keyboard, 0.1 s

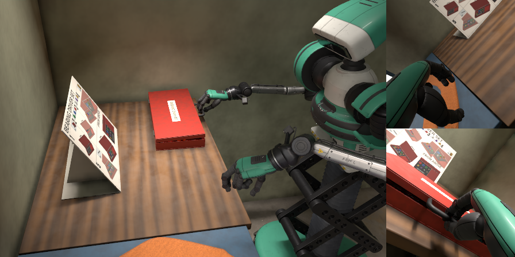R 61 757 1427, -60 79 -10, -78 -61 -14, 0, tips 15 45 123, 24 55 125, 6 54 124, -10 43 56, -22 42 51. L 151 643 756, -17 98 2, 97 17 -14, 54, tips 15 -12 124, 24 -81 125, 6 -81 125, -10 -40 66, -22 -39 59. Base. Camera 810, 1 51 86, 100 -3 0

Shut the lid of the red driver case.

R> f2
